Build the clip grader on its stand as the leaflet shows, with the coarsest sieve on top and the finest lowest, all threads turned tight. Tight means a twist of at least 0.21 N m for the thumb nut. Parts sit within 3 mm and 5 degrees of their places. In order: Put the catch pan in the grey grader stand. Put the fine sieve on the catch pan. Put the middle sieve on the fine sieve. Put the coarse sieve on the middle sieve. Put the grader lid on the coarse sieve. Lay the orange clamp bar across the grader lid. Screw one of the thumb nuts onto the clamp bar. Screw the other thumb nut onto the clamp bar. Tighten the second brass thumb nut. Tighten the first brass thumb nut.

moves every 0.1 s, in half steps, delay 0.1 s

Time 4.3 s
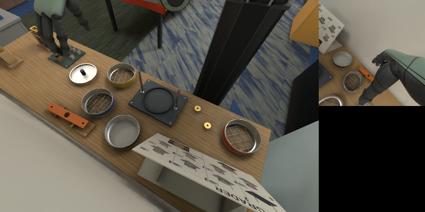C560 R432580361500600500470500405115t519487648i527625649m505626650r484626645e515557392

hold
E510498
E536495
E569490
E596486
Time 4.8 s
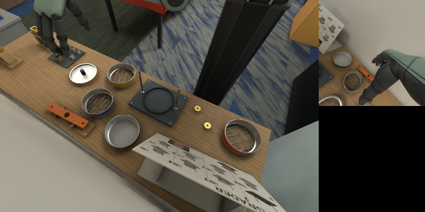C560 R432580361500600500470500405115t519487648i527625649m505626650r484626645e515557392

E607484
E599486
E572490
hold
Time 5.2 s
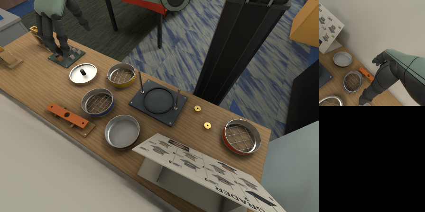C560 R432580361500600500470500405115t519487648i527625649m505626650r484626645e515557392

hold
hold
hold
hold
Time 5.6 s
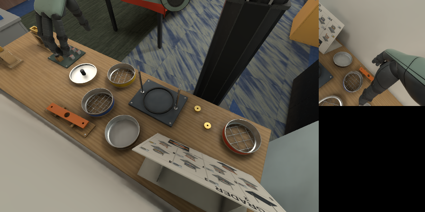C560 R432580361500600500470500405115t519487648i527625649m505626650r484626645e515557392

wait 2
R508502491498504501500t500503501i500497501m500497500r500497500
R519504481496508501500t500507501i500493501m500493500r500493500
R536506467494512502500t500510501i500490501m500490500r500491500
R548508453492518502500t500510500i500490500m500490500r500490500
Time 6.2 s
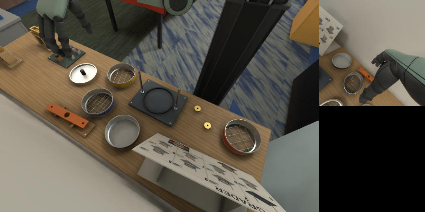C560 R435580358499600498465498406108t519493649i527619651m505620650r484621645e517560391

R559512441489524506500t500510500i500491499m500490500r500490500
R565514435487526506500t500510500i500491500m500490500r500489500
R564512437487524506500t500510500i500491500m500489500r500489500
R559512441489522506500t500511500i500490500m500489500r500490500
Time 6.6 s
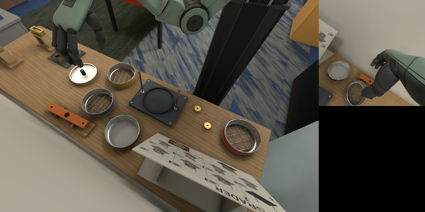C560 R449583343493599489447487416078t520507649i527605650m505605650r484605645e535579385

R543510457493516504500t500510500i500489500m500489500r500490500
R525506475496510501500t500510500i500489500m500489500r500490500
R511502488t500509500i500490500m500490500r500489500
R503502497498500501500t500509500i500490500m500490500r500489500
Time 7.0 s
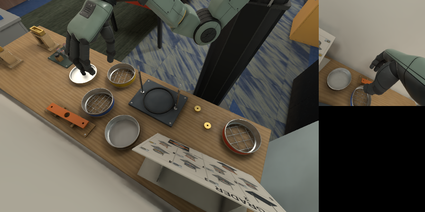C560 R456584336490599487440483422051t520520649i527590650m505591650r484592646e544584383

Rt500509500i500494500r500490500
Rt500509500i500494500m500495500r500495500
Rt500503500i500496500m500496500r500497500
Ri500498500m500499500
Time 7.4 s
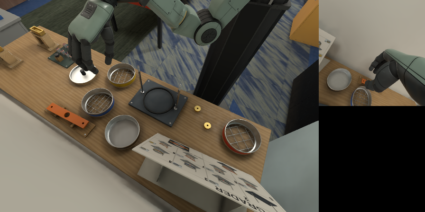C560 R456585337489598486440482422033t520530649i527582650m505583650r484582645e544584383

Rt500505499i500496499m500498500
Rt500501500i500499500m500499500 B500500503
Rt500505499i500497499m500498499 B500500507
Rt500499500i500501500m500499500 B500500513
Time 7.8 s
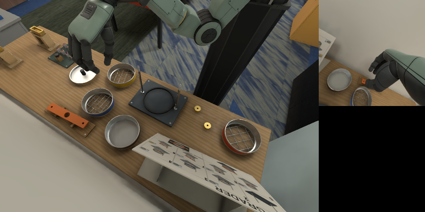C560 R456585336489598486441482421029t520532649i527580650m505581650r484582645e544584383

B500500519
B500500525
R501500498 B500500530
B500500535
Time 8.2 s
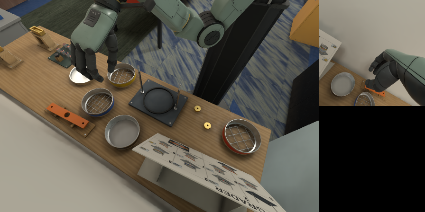C560 R462585324490598485447482417030t519531648i527580650m505580650r484582645e547584378

B500500540
R502498500 B500500544
B500500548
R502500498 B500500552
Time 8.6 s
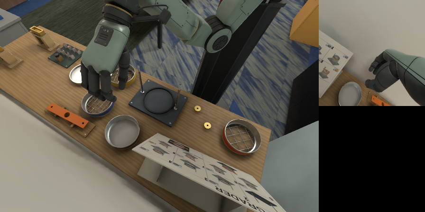C560 R476584306493598484459482411030t519531648i527580650m505580650r484582645e552584370

B500500556
B500500559
B500500562
B500500564
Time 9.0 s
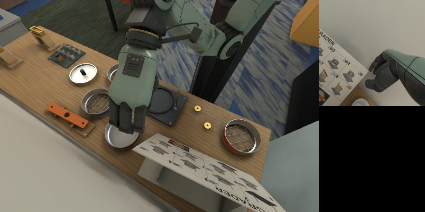C560 R497585284496598483476482405030t519531648i527580650m505580650r484582645e560584362

B500500565
B500500566
B500500567
B500500568
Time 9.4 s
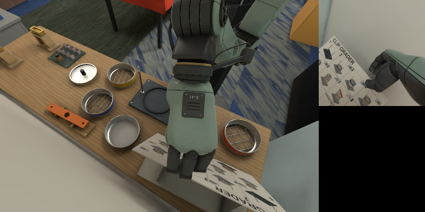C560 R525585265499598482496482402030t519531648i527580650m505580650r484582645e571584354

B500500569
B500500568
B500500566
B500500564
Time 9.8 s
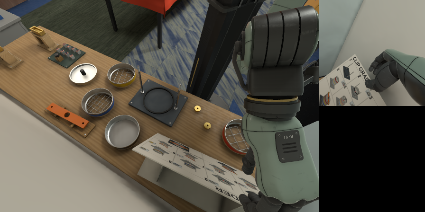C560 R554585253502598483515482403030t520531648i527580650m505580650r484582645e581584349

B500500563
B500500560
B500500558
B500500554
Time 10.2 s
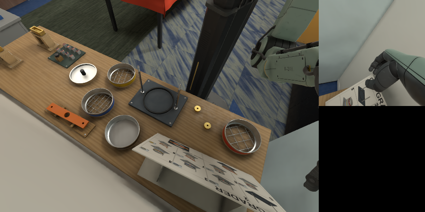C560 R585585246506598483533482407030t520531648i527580650m505580650r484582645e593584346

B500500550
B500500546
B500500542
B500500537
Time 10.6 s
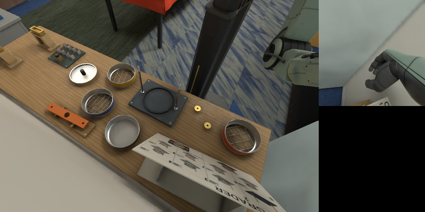C560 R610585245508598484547482413030t520531648i527580650m505580650r484582645e604584345

R499500501 B500500532
B500500528
B500500522
R499500498 B500500516
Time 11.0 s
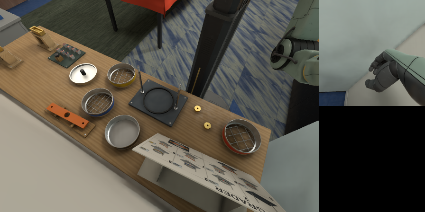C560 R627585247510598485555482419030t520531648i527580650m505580650r484582645e611584346

R497500500 B500500511
hold
B498500501
B492500499
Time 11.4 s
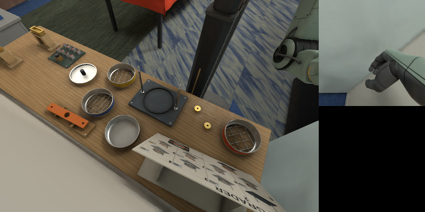C560 R630585248510598486557482420030t520531648i527580650m505580650r484582645e612584346

B484500499
B476500499
R495496503 B470500500
B464500500
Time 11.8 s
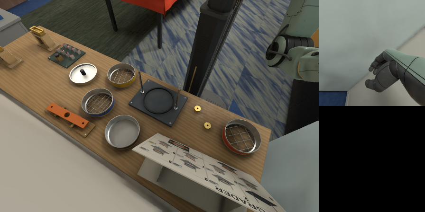C560 R622585253510598486557483420030t520531648i527580650m505580650r484582645e604584352

B457500499
B452500499
B448500499
B444500499
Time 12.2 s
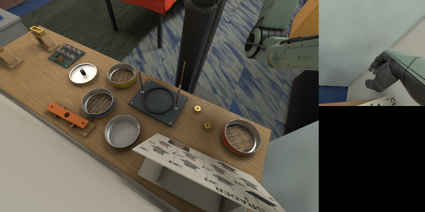C560 R607585263510598486557483420030t520531648i527580650m505580650r484582645e592584360

B441500499
B440500500
B439500500
B438500499
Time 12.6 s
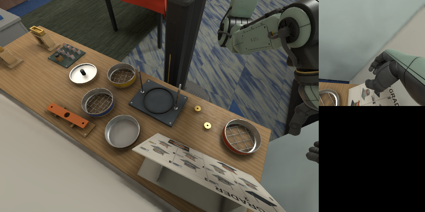C560 R585585279510598486557482420030t520531648i527580650m505580650r484582645e571584375

B439500499
B441500499
B444500499
B447500499
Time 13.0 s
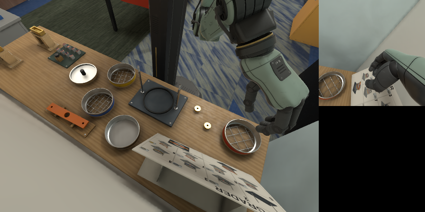C560 R560584296510598485556482419030t520531648i527580650m505580650r484582645e543584394

B451500500
B456500500
B462500499
B468500499
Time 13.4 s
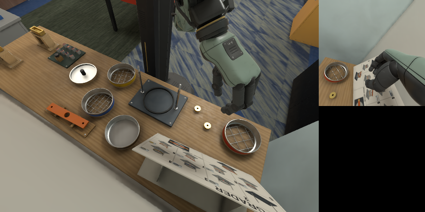C560 R543584308510598485556482419030t520531648i527580650m505580650r484582645e527584406

B475500500
B482500500
B490500500
B497500499
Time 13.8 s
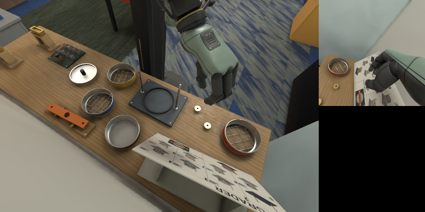C560 R536584313510598485556482419030t520531648i527580650m505580650r484582645e520584411

B500500494
B500500486
B500500477
R494498502 B500500469
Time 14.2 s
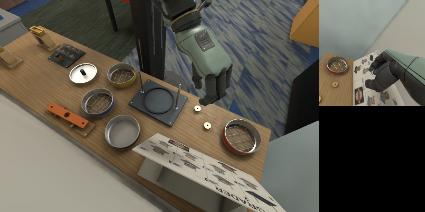C560 R532585312509598485554483418030t520531648i527580650m505580650r484582645e518584411

B500500461
B500500454
B501500448
R499500499 B501500444
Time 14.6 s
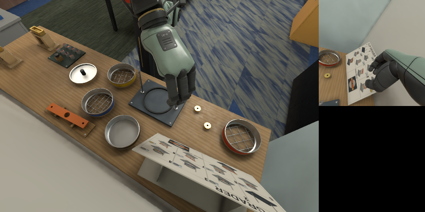C560 R507585311507598484541482411030t520531648i527580650m505580650r484582645e508584411

B500500440
B499500437
B500500436
B500500436
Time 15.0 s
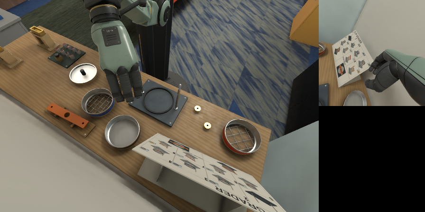C560 R479585314504598483525482405030t520531648i527580650m505580650r484582645e498584412

B500500437
B500500440
B500500444
B500500449
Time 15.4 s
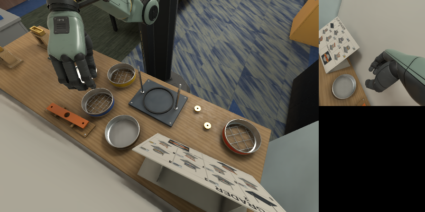C560 R445585324501598482505482402030t520531648i527580650m505580650r484582645e484584417

B500500454
B500500460
B500500468
R502500499 B500500477
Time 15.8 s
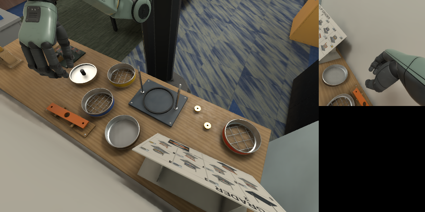C560 R427585334499598482492482402030t520531648i527580650m505580650r484582645e476584421

B500500486
R504500499 B500500494
hold
hold
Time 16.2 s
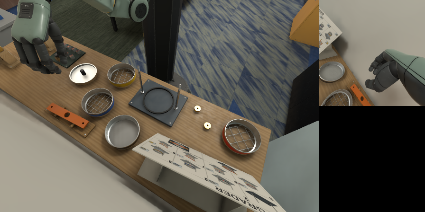C560 R423585336498598482490482402030t520531648i527580650m505580650r484582645e475584422

hold
hold
R509508498500502500500
R517518496498506500500
R531532491496510501500
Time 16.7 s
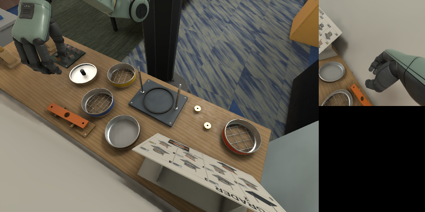C560 R424585336498598482489482402030t520531648i527580650m505580650r484582645e476585422

R546546488496514501500
R559556483496516501500
R568566481493518503500
R570570479493520503500
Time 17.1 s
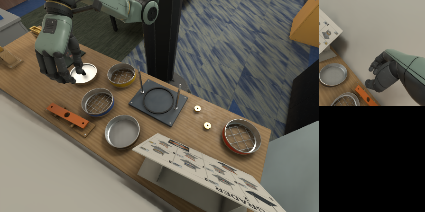C560 R435597332495598479478479405030t520531648i527580650m505580650r484582645e492593429

R570570481491522502500
R570570481491522504500
R570572481491520504500
R570572479491520504500
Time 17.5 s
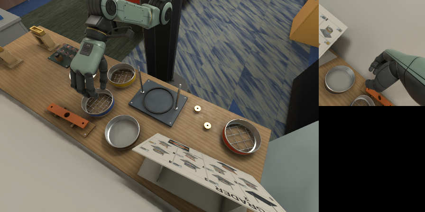C560 R449611328490596475464474410030t520531648i527580650m505580650r484582645e504597438

R570570479488518506500
R568568481488518506500
R563564484488518506500
R558564487488514506500
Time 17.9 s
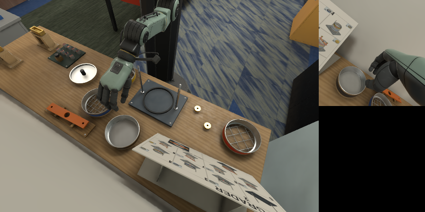C560 R466628323481593470451464420030t520531648i527580650m505580650r484581645e514599449

R549566491490512506500
R530554493493508504500
R513538497
R504520501
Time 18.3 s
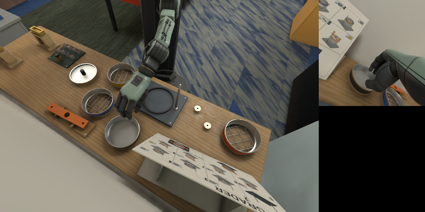C560 R475640321475590466447457427030t520531648i527580650m505580650r484581645e515600451

hold
hold
R500500500
R498502500m500499500r500499500
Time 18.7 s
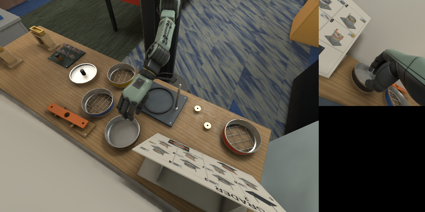C560 R475642321475591465447458427030t520531648i527580650m505580650r484581645e515600451

R498506500t500503500i500497500m500496500r500496500
R500514502t500504500i500496500m500495500r500495500
R499526504t500504500i500496500m500495500r500495500
R499538504t500504500i500496500m500495500r500495500
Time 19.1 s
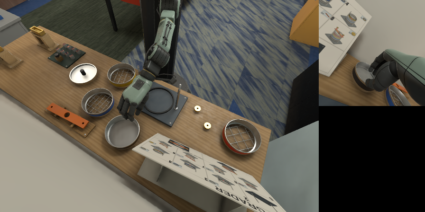C560 R475644322475591466447458427023t520534648i527577650m505576650r484577645e515600451

R499544504t500503500i500496500m500495500r500495500
R500542500t500504500i500496500m500495500r500495500
R500534500t500504500i500496500m500495500r500495500
R502526500t500504500i500495500m500495500r500495500
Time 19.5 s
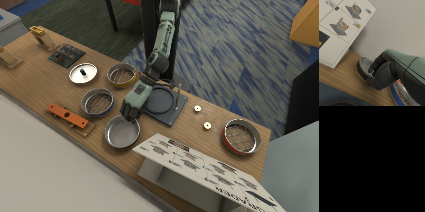C560 R474654322475591466447458427013t520539648i527572650m505570650r484571646e515600450

R501516502t500504500i500495500m500495500r500499500
Rt499504500i500495500m500495500
Rt499504500i500495500m500496500
Rt500504500i500495500
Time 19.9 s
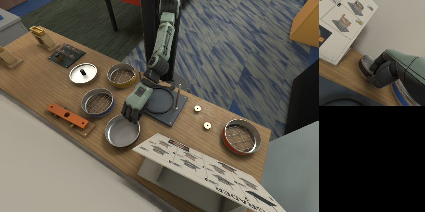C560 R475656322475591465447458427001t519544649i527566650m505563650r484570646e515600450

Rt500501499i500499499m500499499r500498499
Rt501513495i500493496m500496497r500497499
Rt503524490i499487494m500493496r500496498
Rt504530487i499484493m501491495r501495498
